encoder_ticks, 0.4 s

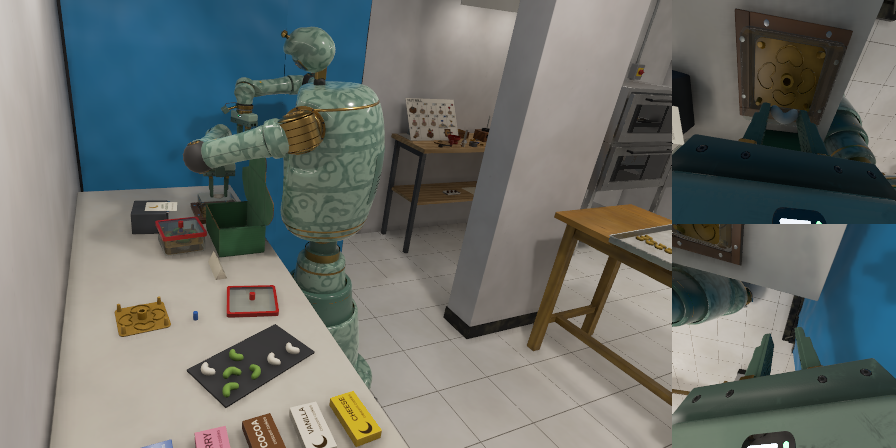R joints 112 69 -108 115 -118 101 -47, 422 -340 220, 1 0 -100, 88 -48 0, 31. L joints 75 3 -88 87 104 -110 -122, 411 -56 93, 0 0 -100, -87 -49 0, 38. Torso joints 348. Base. Camera -213 1455 715, 11 -91 -40, -98 -16 10
3319,2830,817,3354,706,3196,1508,31,2898,2079,1050,3036,3226,801,665,38,348,0,0,2048

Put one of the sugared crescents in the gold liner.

3319,2829,818,3354,706,3197,1508,31,2871,2090,1043,3039,3185,823,656,37,348,0,0,2048
